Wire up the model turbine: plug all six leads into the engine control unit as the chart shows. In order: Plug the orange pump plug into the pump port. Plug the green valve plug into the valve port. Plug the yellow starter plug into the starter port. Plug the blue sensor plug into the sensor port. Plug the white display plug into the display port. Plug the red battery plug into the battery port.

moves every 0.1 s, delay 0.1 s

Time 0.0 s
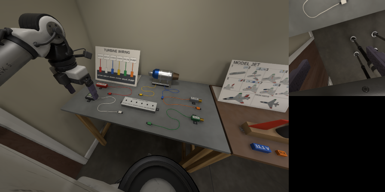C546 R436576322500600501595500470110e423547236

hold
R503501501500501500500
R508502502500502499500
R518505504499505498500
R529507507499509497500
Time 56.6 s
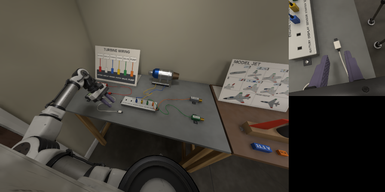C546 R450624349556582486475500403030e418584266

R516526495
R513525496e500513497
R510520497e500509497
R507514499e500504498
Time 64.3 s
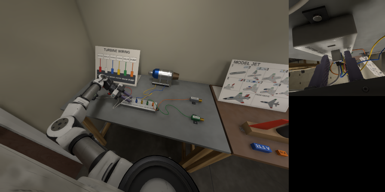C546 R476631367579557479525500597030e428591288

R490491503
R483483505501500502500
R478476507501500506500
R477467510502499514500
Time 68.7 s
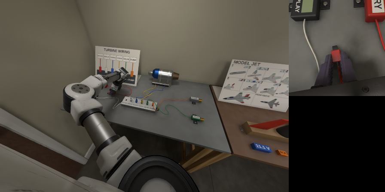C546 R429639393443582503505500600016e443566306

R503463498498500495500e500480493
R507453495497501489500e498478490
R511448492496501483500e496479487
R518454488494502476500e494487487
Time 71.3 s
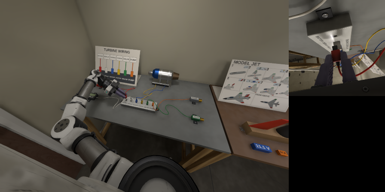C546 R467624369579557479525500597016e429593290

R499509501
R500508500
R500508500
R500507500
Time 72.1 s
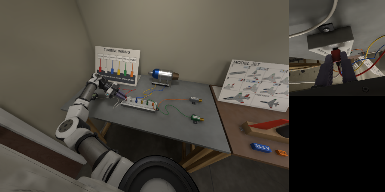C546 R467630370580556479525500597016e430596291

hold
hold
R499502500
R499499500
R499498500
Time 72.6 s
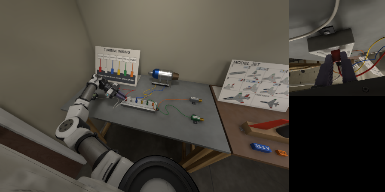C546 R467631369580557479525500597016e430596291

hold
hold
R500500500
hold
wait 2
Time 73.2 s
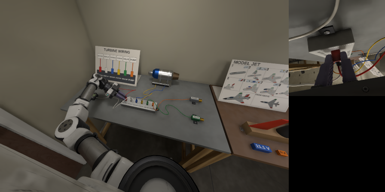C546 R467631369579557479525500597016e430596291

R500500500500500500514
hold
hold
hold
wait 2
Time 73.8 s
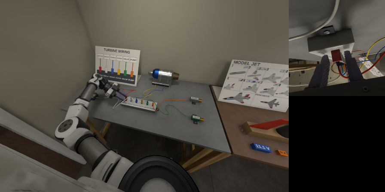C546 R467631369579557479525500597030e430596291

R498499500
R495496501
R491491503
R485487504500500502500
R483483504501500505500
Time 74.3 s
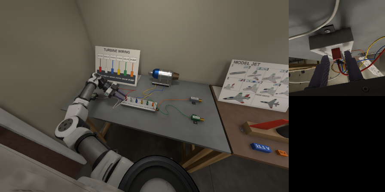C546 R465629370579557479525500597030e430595292

R487481504503501510500
R493481502504501514500
R497482501504500517500
R498483500504499517500e494470491
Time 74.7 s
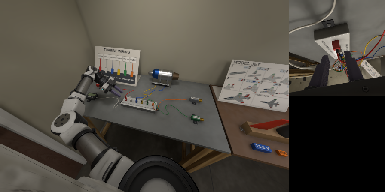C546 R460622371571568481526500597030e430587292

R499482500505500517500
R499480500504500515500
R500477500503500510500
R500478500502500506500
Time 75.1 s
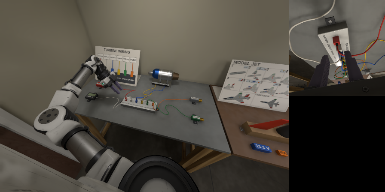C546 R459614371553584486526500597030e428575289

R500483500
R500490500
R500495500
hold
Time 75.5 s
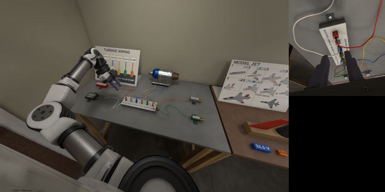C546 R459607371548587487526500597030e428571289

R500500500
hold
hold
hold
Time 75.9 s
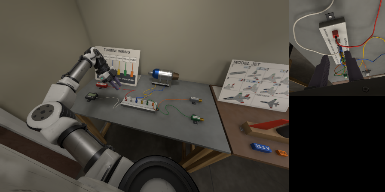C546 R459606371549586487526500597030e429571289

hold
hold
hold
hold
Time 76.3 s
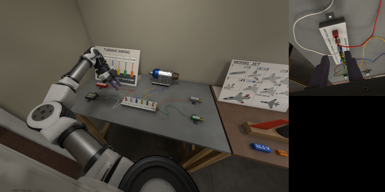C546 R459606371549586487526500597030e429571289

done
